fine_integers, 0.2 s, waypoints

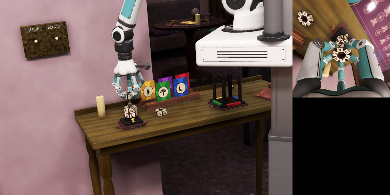R 567 -93 144, 0 0 -100, 78 63 0, 47, tips 0 -32 146, 30 -10 145, 18 26 145, -19 25 146, -31 -11 146. Base. Camera -208 1381 632, 41 -86 -29, -91 -40 -9
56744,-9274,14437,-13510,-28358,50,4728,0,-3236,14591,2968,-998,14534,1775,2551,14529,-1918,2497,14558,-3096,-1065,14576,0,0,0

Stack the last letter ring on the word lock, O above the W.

56772,-9286,12791,-13395,-28437,-65,3259,0,-1772,13978,1159,-373,13652,607,995,13658,-746,769,13580,-983,-674,13572,-1,11,1
